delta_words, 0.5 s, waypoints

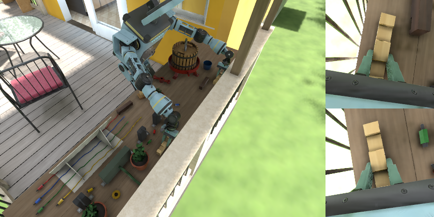R 20 1141 611, -27 87 -41, -84 0 55, 30. L 520 1139 1289, -31 86 -41, -80 0 60, 30. Base. Camera 1168, 0 78 63, 100 0 0

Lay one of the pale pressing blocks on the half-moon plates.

R right 1 up 36 away 2 ccw 2 close 30 L left 2 up 31 away 11 ccw 1 close 30 B500500500
